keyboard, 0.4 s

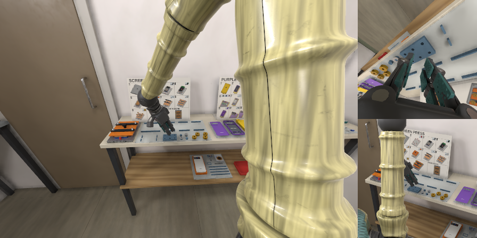R -60 372 566, 33 90 28, -63 -1 77, 26. Base. Head -35 28. Camera 432, 0 48 88, 100 0 0

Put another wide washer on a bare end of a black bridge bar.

> d69 f13 s5 q8
